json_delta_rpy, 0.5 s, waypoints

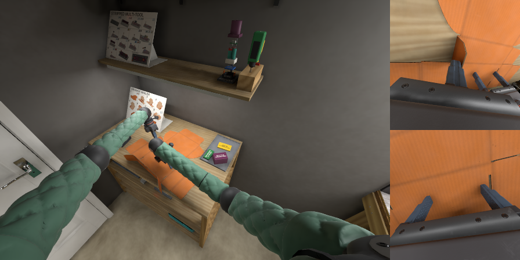R 778 91 16, 11 -13 -99, -76 -66 0, 110. L 974 154 73, -25 -21 -94, -72 -61 33, 0. Base. Camera 148 -11 852, 74 -12 -66, -16 -99 0

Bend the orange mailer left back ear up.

{"right": {"position": {"x": -1.1, "y": -1.6, "z": -12.5}, "rotation": {"roll": -0.1, "pitch": 0.0, "yaw": 0.0}}, "left": {"position": {"x": -41.1, "y": -53.9, "z": -31.5}, "rotation": {"roll": 3.6, "pitch": -4.6, "yaw": -0.2}}, "base": {"forward": 0.1, "left": 0.1, "turn_left": 0.0}}
